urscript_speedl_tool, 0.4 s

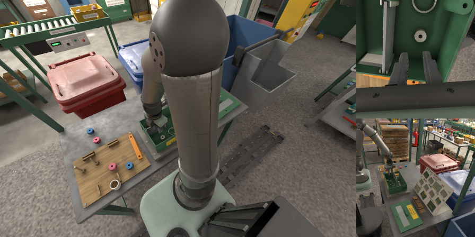R -104 592 370, 0 100 0, 77 0 -64, 22. Base. Camera 722, 0 80 59, 100 0 0

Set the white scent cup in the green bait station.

speedl(in_tool([-0.238, 0.004, 0.007, 0.01, 0.00, -0.33]), a=5)
rq_move(197)
set_base([0.000, 0.000, 0.000])
